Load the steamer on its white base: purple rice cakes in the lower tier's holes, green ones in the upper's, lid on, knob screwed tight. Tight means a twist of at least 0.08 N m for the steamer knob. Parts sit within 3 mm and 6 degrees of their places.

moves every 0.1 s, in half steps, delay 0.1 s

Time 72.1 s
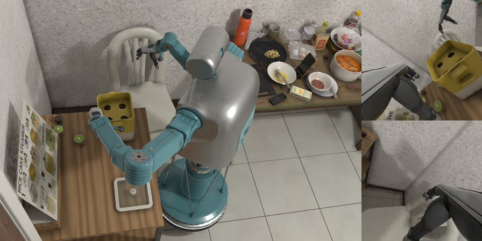C554 R505872604500600500412500547096t515488623i521606624m504606625e578874594 L448849482483598512535518408072t515512623i515395624m506456575e503787397

L410516429501478497500e501594476
L418530436501482493500e488602492
Re500500500 L430546451501488487500e480606508
L444558469501492482500e472604522
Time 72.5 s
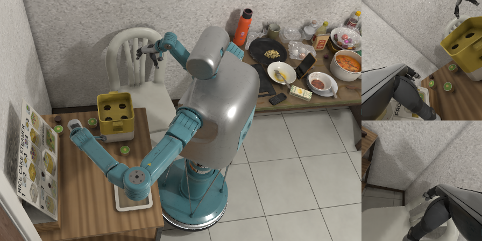C554 R505872604500600500412500547096t515488623i521606624m504606625e578874594 L432854469486598512547517413072t515512623i515395624m506456575e502803395

L457562496501500480500e461600542
L471566518499508477500e456592557
L482558540500514474500e451574570
L493550557498518475500
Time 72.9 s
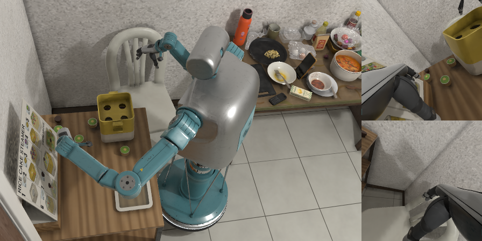C554 R505872604500600500412500547096t515488623i521606624m504606625e578873594 L425867470503599513547510412072t515512623i515395624m506456575e495824403

L501538566498522479500
L507528571499526481500
L510518567497526482500
L512508562497524486500
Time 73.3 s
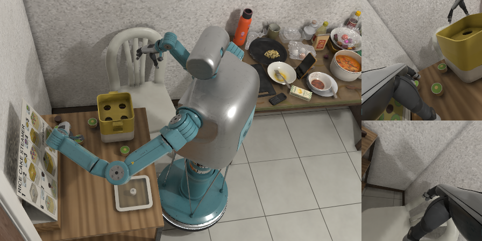C554 R505872604500600500412500547096t515488623i521606624m504606625e578873594 L426875484522597510532503405072t515512623i515395624m506456575e484835420

L512502551495520489500
L511498539497516493500
L509498527498510494500
L503500514
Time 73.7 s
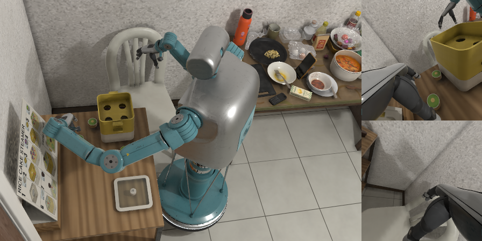C554 R505872604500600500412500547096t515488623i521606624m504606625e578873594 L429875494530595504518498402072t515512623i515395624m506456575e477836434

L502500504500502500500
hold
hold
hold
L498524501t500491501i500504501
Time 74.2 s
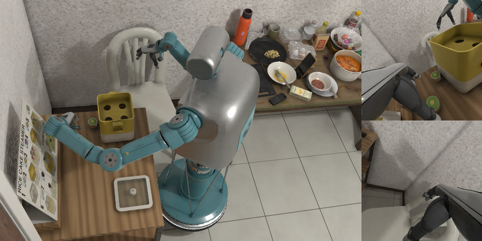C554 R505872604500600500412500547096t515488623i521606624m504606625e578873594 L429875494531595504517498401072t515512623i515395624m506456575e477836435

L498548501500498500500t500486501i500510501
L500556500t500485501i500512501
L500548500t500487500i500510500
L500532500t500494500i500510500
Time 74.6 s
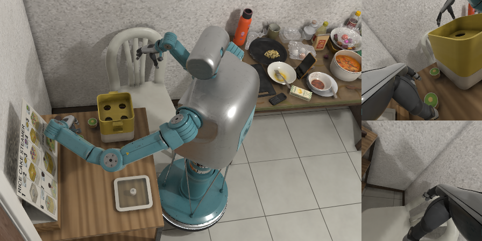C554 R505872604500600500412500547096t515488623i521606624m504606625e578873594 L429884494531595504518498402051t515498624i515407626m506456575e478839437

L500516500t500495500i500505500
L500506500500500500500i500504500
Lt500496500i500501500
Lt500491500i500506500m500500498
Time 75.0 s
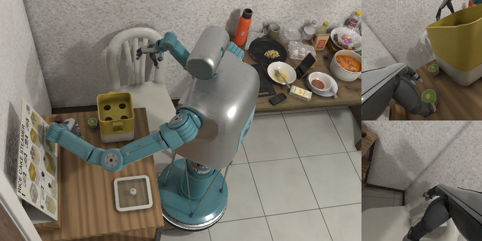C554 R505872604500600500412500547096t515488623i521606624m504606625e578873594 L429887495531595504518498402042t515492624i515413626m506456575e478840437

Lt500499500i500501500m500500499
Lt500502500m500500501
Lm500500501
hold
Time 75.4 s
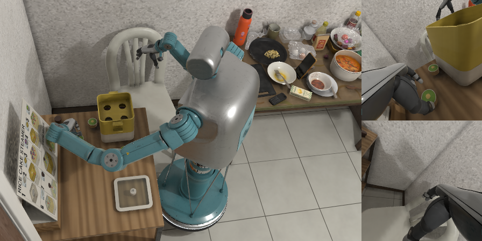C554 R505872604500600500412500547096t515488623i521606624m504606625e578873594 L429887495531595504518498402039t515490624i515415626m506456574e479840437

hold
L500522500t500495500i500504500
L500542500
L500544500t500495500i500504500
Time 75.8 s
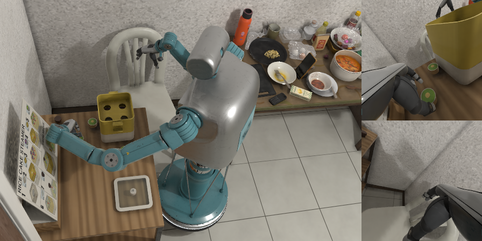C554 R505872604500600500412500547096t515488623i521606624m504606625e578873594 L429892495531595504518498402036t515488624i515418626m506456574e479841438

L500534500t500496500i500505500
L500524500t500497500i500505500
L500514500t500497500i500505500
Lt500497500i500505500
